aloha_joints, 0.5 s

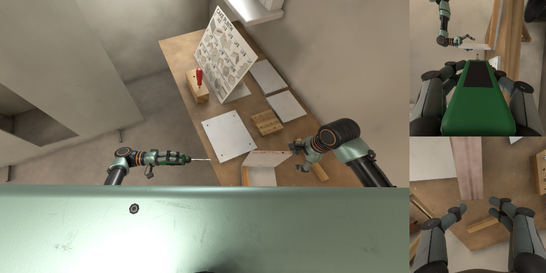R joints -20 44 122 41 -94 24, 322 -365 132, 0 0 -100, 100 -4 0, 39, tips 0 -29 145, 12 28 147, -12 28 146. L joints -5 12 65 100 -97 -120, 325 103 98, -3 -100 0, 0 0 -100, 35, tips 0 26 145, 12 -26 146, -12 -26 146. Torso joints 806. Base. Camera 113 0 786, 42 0 -91, 1 -100 0
[-0.084, 0.209, 1.126, 1.740, -1.686, -2.093, 0.28, 0.000, 0.026, 0.145, 0.012, -0.026, 0.146, -0.012, -0.026, 0.146, -0.351, 0.776, 2.125, 0.717, -1.632, 0.417, 0.31, 0.000, -0.029, 0.145, 0.012, 0.028, 0.147, -0.012, 0.028, 0.146, 0.806, 0.000, 0.000, 0.000]

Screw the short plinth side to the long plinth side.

[-0.086, 0.210, 1.131, 1.740, -1.684, -2.091, 0.16, 0.000, -0.017, 0.120, 0.012, 0.003, 0.136, -0.012, 0.012, 0.127, -0.317, 0.625, 2.141, 0.597, -1.727, 0.356, 0.31, 0.000, -0.029, 0.146, 0.012, 0.028, 0.146, -0.012, 0.028, 0.147, 0.806, 0.000, 0.000, 0.000]
